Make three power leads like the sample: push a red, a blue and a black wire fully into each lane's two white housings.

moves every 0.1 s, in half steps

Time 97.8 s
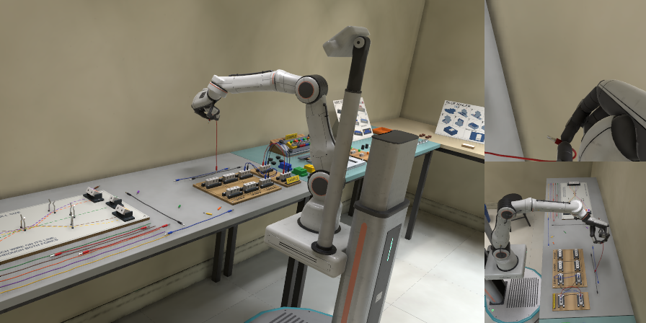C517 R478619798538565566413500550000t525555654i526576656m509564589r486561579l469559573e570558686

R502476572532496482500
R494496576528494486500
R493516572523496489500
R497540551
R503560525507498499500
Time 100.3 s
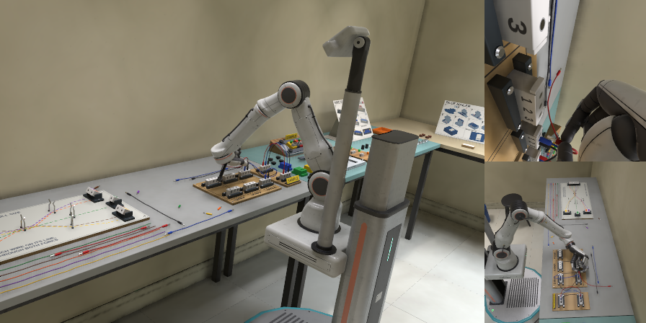C517 R523668790576536555442500581000t524555654i526576656m509564589r486561579l468559572e556565693

Rt501504498i501495497
R503498500
hold
Rm500500501
hold
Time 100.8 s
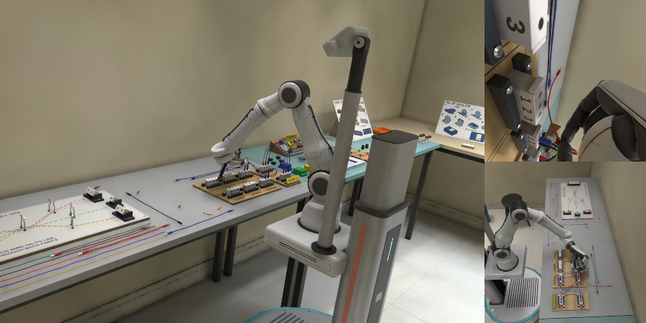C517 R523668790576536555442500581000t525555654i526576656m509564589r486561579l468559572e556565693

hold
hold
hold
hold
hold
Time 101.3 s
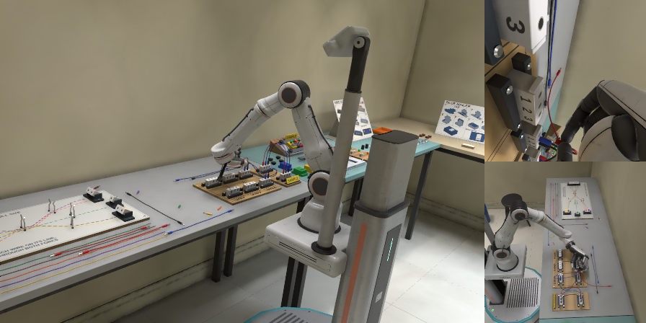C517 R523668790576536555442500581000t525555654i526576656m509564589r486561579l468559572e556565693

hold
hold
hold
hold
hold
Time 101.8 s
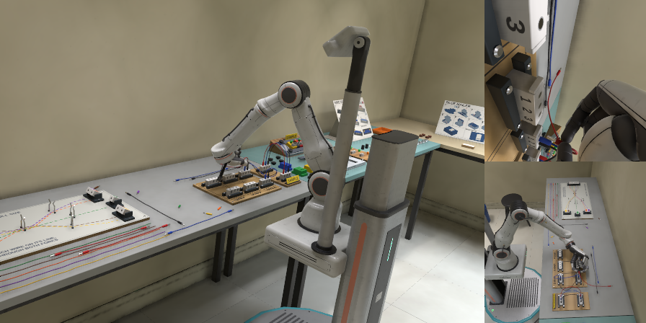C517 R523668790576536555442500581000t525555654i526576656m509564589r486561579l468559572e556565693

hold
hold
hold
hold
hold
R501500499
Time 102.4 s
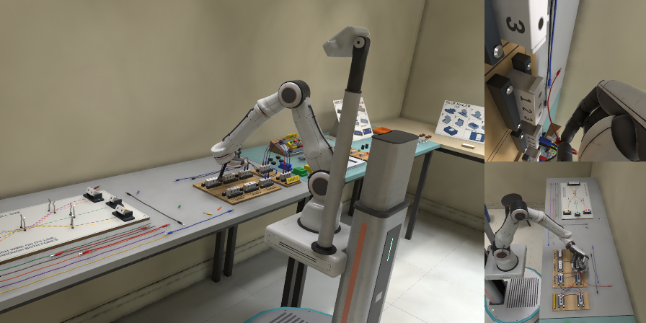C517 R523668790576536555442500581000t525555654i526576656m509564589r486561579l468559572e556565693

R503508497
R504514496
R503512497
R501508499
R503506500
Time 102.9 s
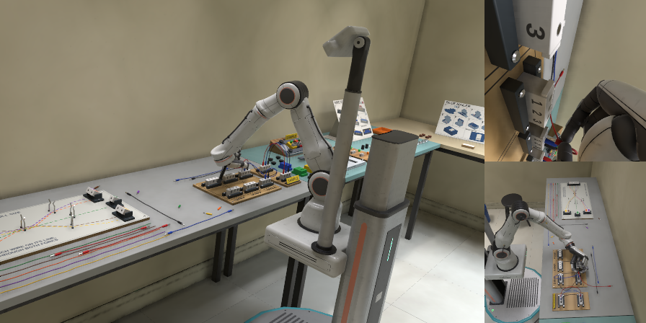C517 R523671789576536555442500581000t525555654i526576656m509564589r486561579l468559572e555566693

R503506500
hold
hold
hold
R500502497t501508497i502492496m500500501r500500501l501500501
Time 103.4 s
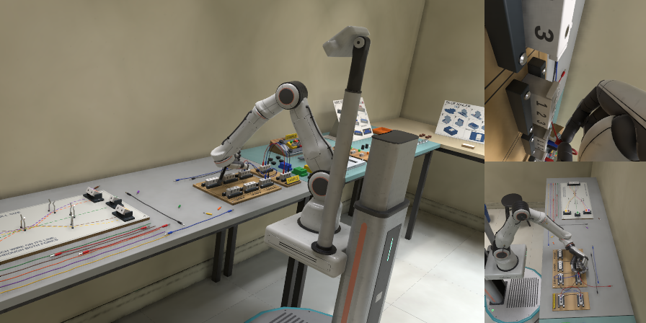C517 R523672789576536555442500581000t525555654i526576656m509564589r486561579l468559572e554567694

R499508496t501510495i502490494
R499510496i502489494
R501512496t501513494i502487492r500500499
Rt502515493i503485491m500500499
R503506497t503517491i504483489
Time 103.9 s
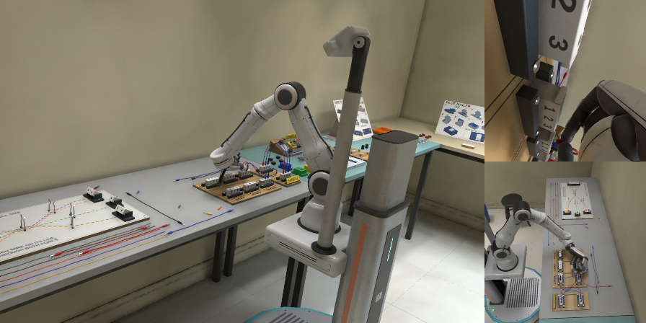C517 R523674789576536555442500581000t524555654i526577657m509564590r486561580l469559573e553568694

R503506497t503519489i504480487
R504510496t504521488i504477485l501500500
R503510497t505522487i505477484
R504514496
R504514496
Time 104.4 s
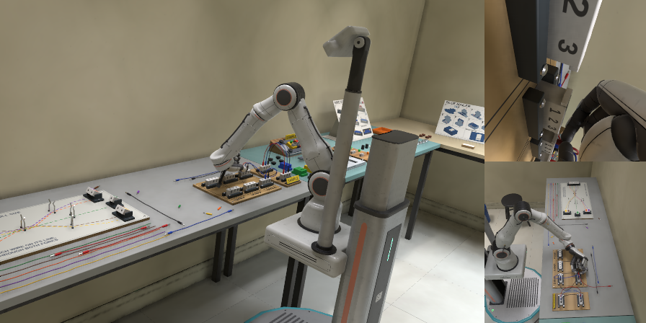C517 R523676789575536555442499581000t523556654i526577657m509564589r486561580l469559572e552568695

R504514496
hold
hold
hold
R504508499
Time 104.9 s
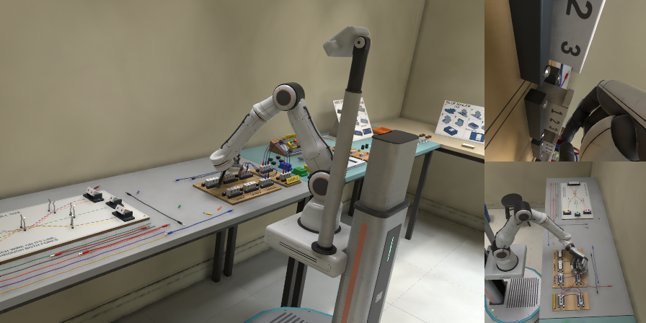C517 R522676789575536555442499581000t522556654i526577657m509564589r486561580l469559572e552569695

R504502499
R503498500
R503494500
hold
hold
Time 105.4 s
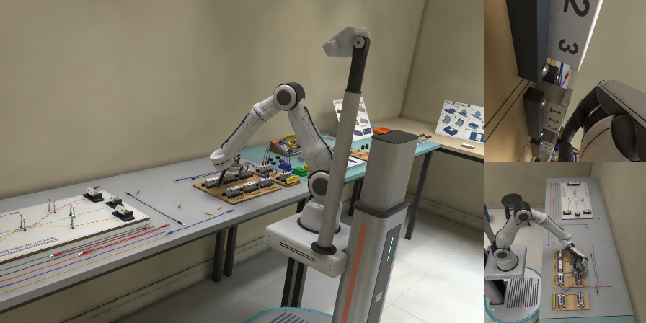C517 R523676789576536555442500581000t523556654i527577657m509564589r486561580l469559572e552568695

R501496499t503517490i503482489
Rt501506497i501494497
R500496497t500499500i499500500
Rt499498500i499501500
Rt500498500i500502500
